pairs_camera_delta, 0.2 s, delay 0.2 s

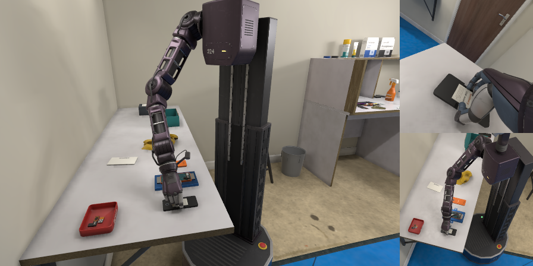R -66 246 768, 18 91 37, 19 34 -92, 19, tips 14 16 91, 14 60 92, 6 36 57, -8 34 51, -17 34 46. Base. Camera 1257, -1 -94 -34

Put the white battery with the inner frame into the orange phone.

position x=+0 y=-10 z=-3 grip=-15 thumb thumb_x=+0 thumb_y=+7 thumb_z=-2 index index_x=+1 index_y=-7 index_z=-2 middle middle_x=+0 middle_y=+0 middle_z=-3 ring ring_x=+0 ring_y=+0 ring_z=-2 little little_x=+0 little_y=+0 little_z=-3 | base forward=+0 left=+0 turn_left=+0.0
